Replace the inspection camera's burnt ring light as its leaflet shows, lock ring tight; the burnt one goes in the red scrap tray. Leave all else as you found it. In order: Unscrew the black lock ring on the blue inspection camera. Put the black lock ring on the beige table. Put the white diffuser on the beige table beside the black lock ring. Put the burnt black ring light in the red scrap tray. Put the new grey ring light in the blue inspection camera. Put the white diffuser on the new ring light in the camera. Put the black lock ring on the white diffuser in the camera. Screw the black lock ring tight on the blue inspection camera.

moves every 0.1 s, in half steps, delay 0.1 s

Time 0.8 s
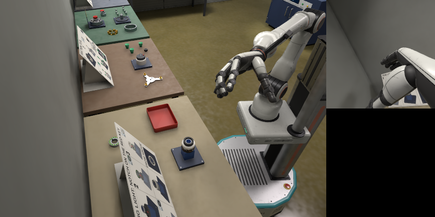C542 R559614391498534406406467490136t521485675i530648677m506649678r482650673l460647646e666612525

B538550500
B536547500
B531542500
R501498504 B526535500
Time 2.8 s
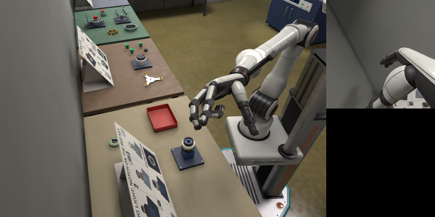C542 R538614362499535406406467489136t521485675i534643679m509648678r486557594l470555586e645612496

R485500524515494506500t500511501i500493499m500488500
R475514536526490508500t500511500i500496498m500488500
R465540544534492509500t500509499i500494498m500488500
R461562542540500510500t500511500i500489500m500488500
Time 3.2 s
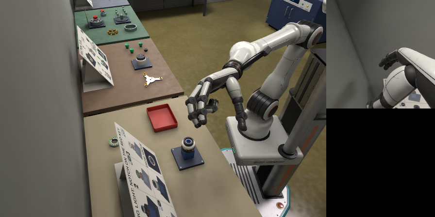C542 R534616368501547412409464480114t522499677i534635678m509634678r486557594l470556585e647611492

R465574536542506509500t500512500i500488500m500488500
R471572532536512505500t500512500i500487500m500488500
R475568526531518502500t500511500i500488500m500488500
R483554520526518501500t500510500i500488500m500488500
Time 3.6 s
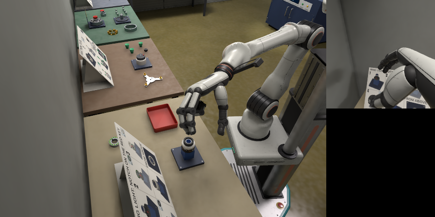C542 R527634377494570429409466475084t522513677i533619678m509618678r486557594l470556585e646610489

R488544517522518499500t500510500i500495500m500495500
R489540516519520498500t500508500i500495500m500495500
R491536514519520498500t500502500i500496500
R492536513518520497500t500502500
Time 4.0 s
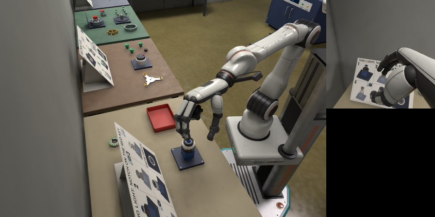C542 R523644381486580442406471484064t522524677i533610678m509609678r486557594l470556585e644610491

R492534513515522496500t500504499m500497499r500500499
R492536513516526495500t500501500m501500500
R494540515517532492500t500504500i500497500m500498500
R492544516517536492500t500499500i501500500m500501500
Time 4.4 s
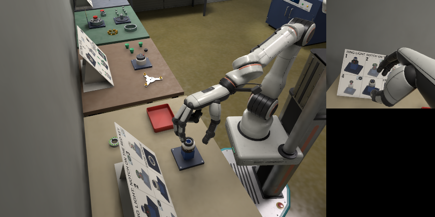C542 R521653385479587455403476498060t522526676i533607678m509607678r486557594l470556584e639609493

R490550520517546490500i500501500
R490556523518558484500m500501500
R492558526517566482500
R494554525516570481500
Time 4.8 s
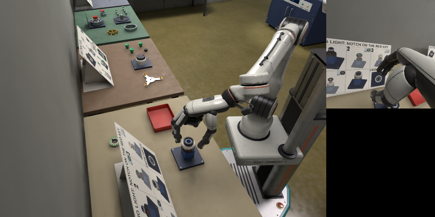C542 R518665392475593475407484533060t522526676i534607678m509607678r486557593l470556584e628605487

R496548525511570482500
R498546527508572481500
R499542528507574482500
R498538527502574483500
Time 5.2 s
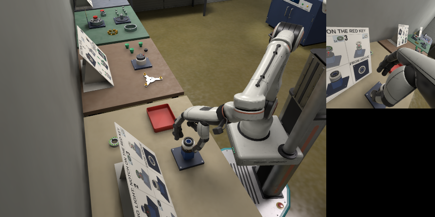C542 R517675399479597494436491576060t522526676i533607678m509607678r486557593l470556584e615603468

R500532527501572484500
R503528528499572486500
R503524528499572488500
R503522528497572490500
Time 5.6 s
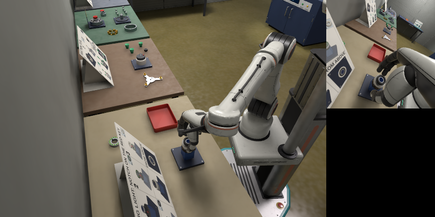C542 R517682406488599503492496600060t522526676i533607678m509607678r486557593l470556584e599607450

R505520526496574491500
R506516525494574492500
R506514525494574492500
R508512524495572494500
